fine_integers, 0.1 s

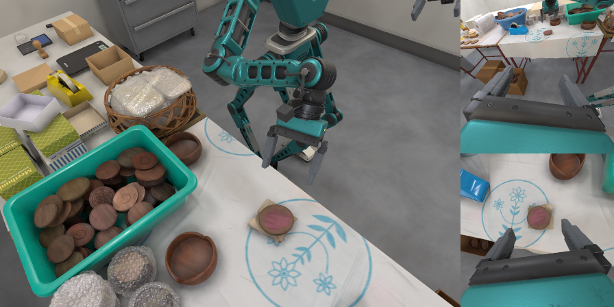R 485 -559 137, 19 -54 -82, -95 -32 0, 94. L 445 86 233, 23 -90 -36, -93 -10 -35, 94. Camera 742 -879 673, -54 37 -76, 65 75 -10
48500,-55868,13735,21987,-15721,6983,9400,44464,8627,23323,14744,-16869,13627,9400

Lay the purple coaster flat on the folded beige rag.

48236,-55112,14738,22001,-15742,6916,9400,44468,8616,23325,14749,-16871,13627,9400
